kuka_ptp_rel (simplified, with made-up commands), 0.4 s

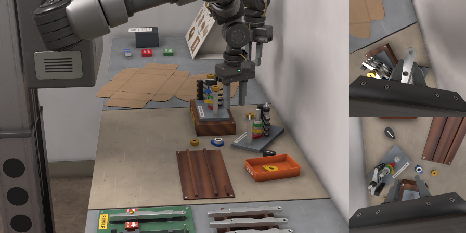R joints 108 -6 -125 87 -54 19 69, 520 0 131, 1 0 -100, -91 -42 0, 40. L joints 111 18 -127 79 -64 25 24, 615 231 187, 0 0 -100, 81 -58 0, 23. Torso joints 749. Base. Camera 269 -1597 730, 4 93 -37, 100 -5 -2

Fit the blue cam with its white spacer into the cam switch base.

R: PTP_REL {A1 -3.48, A2 0.29, A3 -1.69, A4 5.96, A5 2.88, A6 -6.87, A7 -34.06}
L: PTP_REL {A1 0.05, A2 -0.03, A3 -0.01, A4 -0.07, A5 -0.04, A6 0.09, A7 -0.05}
L: GRIP(13.1)
